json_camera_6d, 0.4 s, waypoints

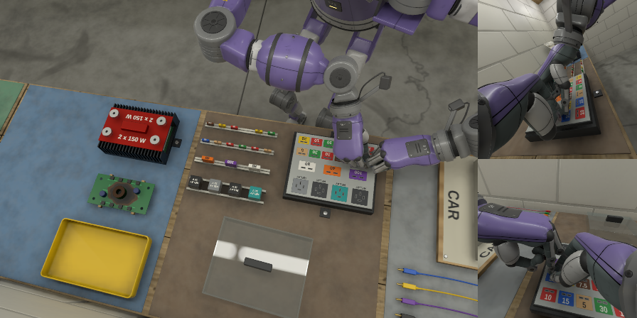R 297 5 813, 55 45 70, -32 89 -32, 0, tips 15 39 124, 17 55 125, 6 45 62, -10 43 56. L 312 5 803, -27 32 91, 96 -1 29, 0, tips 21 -44 81, 17 -49 125, 6 -43 74, -10 -40 66. Base. Camera 827, -9 -37 -92
{"right": {"position": [0.297, 0.005, 0.813], "rotation": [0.773, 0.052, -0.632, -0.322, 0.890, -0.321], "gripper": 0.000, "thumb": [0.015, 0.039, 0.124], "index": [0.017, 0.055, 0.125], "middle": [0.006, 0.045, 0.062], "ring": [-0.010, 0.043, 0.056]}, "left": {"position": [0.312, 0.005, 0.803], "rotation": [-0.104, -0.946, 0.306, 0.958, -0.012, 0.288], "gripper": 0.000, "thumb": [0.021, -0.044, 0.081], "index": [0.017, -0.049, 0.125], "middle": [0.006, -0.043, 0.074], "ring": [-0.010, -0.040, 0.066]}, "base": [0.000, 0.000, 0.000]}

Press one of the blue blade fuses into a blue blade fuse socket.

{"right": {"position": [0.289, 0.001, 0.806], "rotation": [0.773, 0.052, -0.633, -0.322, 0.891, -0.320], "gripper": 0.000, "thumb": [0.015, 0.037, 0.124], "index": [0.017, 0.058, 0.126], "middle": [0.006, 0.045, 0.062], "ring": [-0.010, 0.043, 0.056]}, "left": {"position": [0.316, -0.001, 0.785], "rotation": [-0.103, -0.948, 0.303, 0.961, -0.016, 0.277], "gripper": 0.000, "thumb": [0.021, -0.044, 0.081], "index": [0.017, -0.047, 0.124], "middle": [0.006, -0.043, 0.074], "ring": [-0.010, -0.040, 0.066]}, "base": [0.000, 0.000, 0.000]}
